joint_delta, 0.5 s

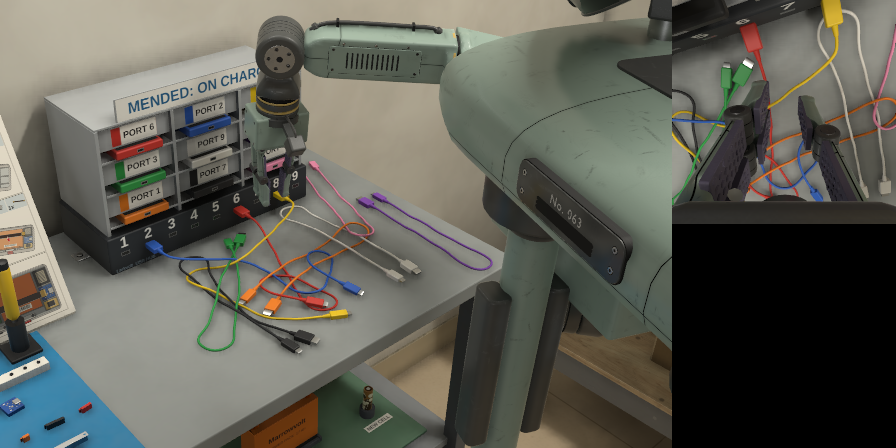R joints 31 106 -84 101 98 -89 66, 724 188 101, 16 2 -99, 10 -99 0, 24. Torso joints 618. Base. Camera -392 491 737, 80 -30 -52, -33 -94 2

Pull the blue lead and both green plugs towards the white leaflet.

R388497450467494504707500 B500500500
